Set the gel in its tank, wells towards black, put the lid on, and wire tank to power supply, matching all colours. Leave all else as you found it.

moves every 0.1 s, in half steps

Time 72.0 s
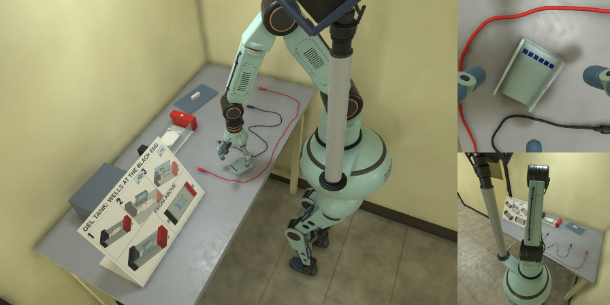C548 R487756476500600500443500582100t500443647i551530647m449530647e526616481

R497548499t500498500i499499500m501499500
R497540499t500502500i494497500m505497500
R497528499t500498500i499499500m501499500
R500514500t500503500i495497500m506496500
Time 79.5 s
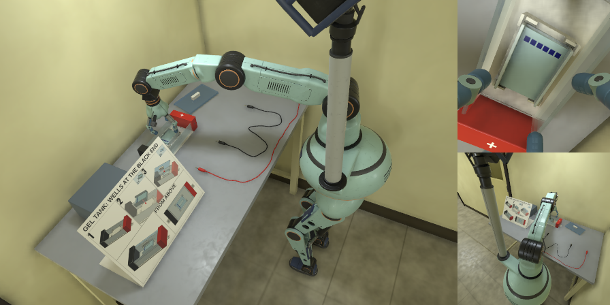C548 R412748521508599508415503552084t500447647i542526647m459525647e490670499

R531464586501522502500m497500500
R535480598499526503500t500501500
R538488603500528504500
R540498606500530504500
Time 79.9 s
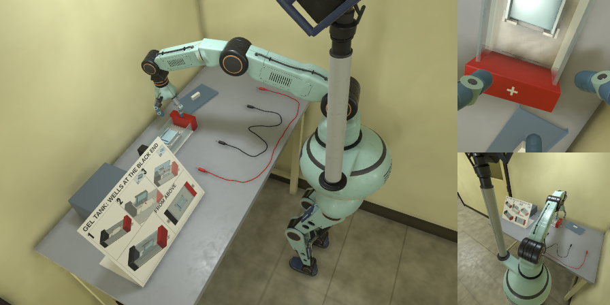C548 R420743542507600506426501568085t500449647i544526647m456525647e495665509

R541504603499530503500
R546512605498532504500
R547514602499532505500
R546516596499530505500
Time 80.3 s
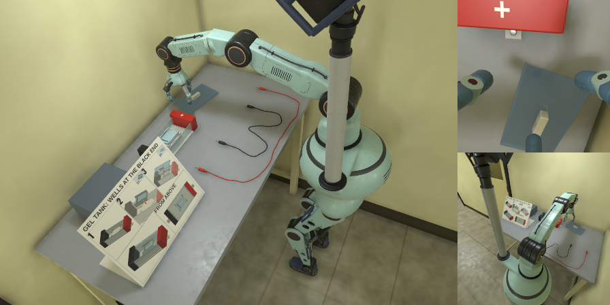C548 R429744565505600503444500583085t500449647i544526647m456525647e501666522

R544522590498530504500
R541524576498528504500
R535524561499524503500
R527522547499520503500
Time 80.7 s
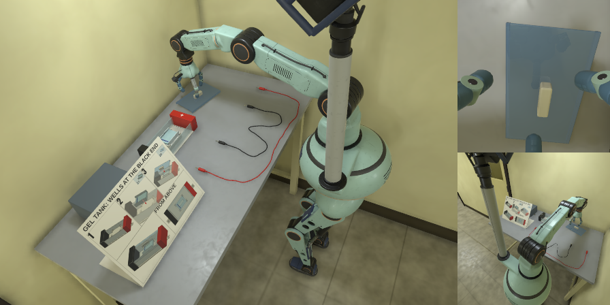C548 R438749582502600500463501593085t500449647i544526647m456525647e505670532

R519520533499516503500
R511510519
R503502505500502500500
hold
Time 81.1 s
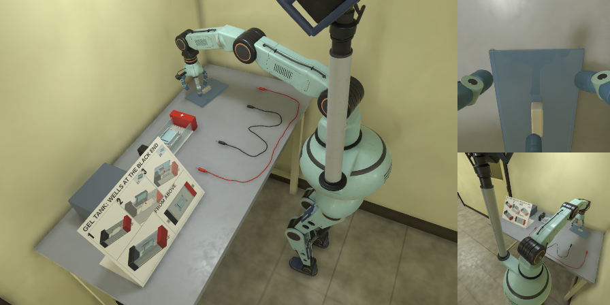C548 R441752586501600499470501595085t500449647i544526647m456525647e507672534

hold
R512494516
R526486534
R536484546
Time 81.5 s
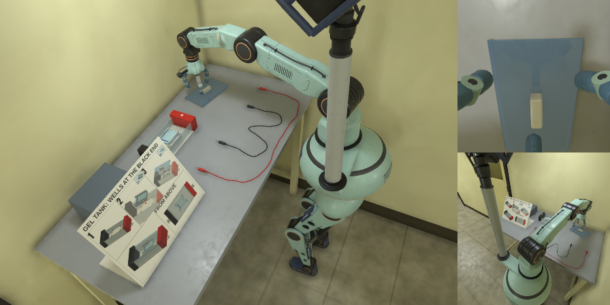C548 R443750590501600499470501595085t500449647i544526647m456525647e508672536

R539488549501498502500
R534502543
R525512532501496502500
R513512515
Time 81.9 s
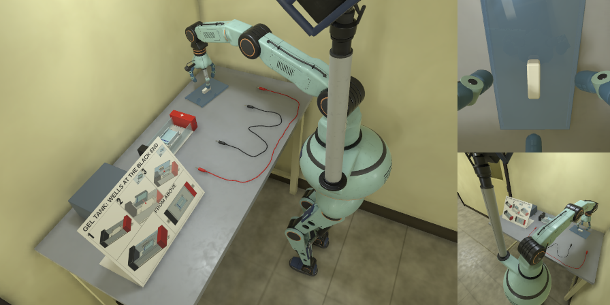C548 R450750599500600500468500595085t500449647i544526647m456525647e512671541

hold
R500500500
hold
R500504500t500506500i495496500m505497500
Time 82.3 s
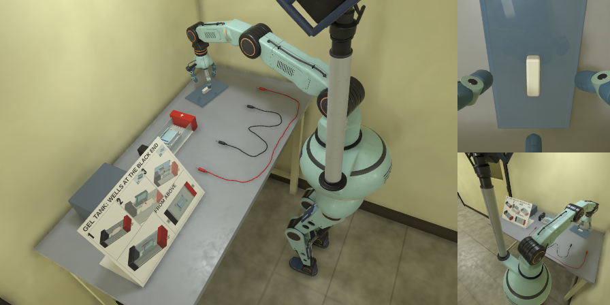C548 R451751600500600500468500595085t500449647i543526647m456525647e513671541

R501516502t500512494i490493494m510494493
R501530502t500512492i490494492m510494492
R500540500t500511490i488493487m512493487
R498546501t500512491i490494491m510494491
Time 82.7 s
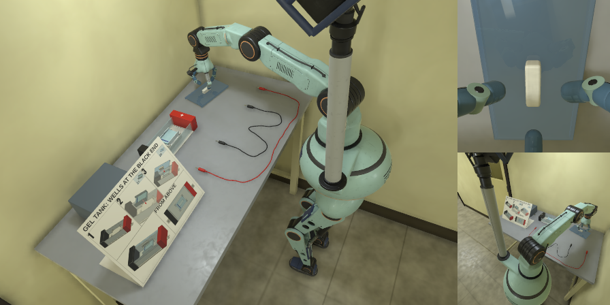C548 R451758600500600500468500595052t500465637i529517636m471516636e512674542

R498544501i492495495m508496495
R500538500i497499498m503499498
R500526500500500500500t500502499i498499499m502499499
R500520500t500498503i496498498m503498498
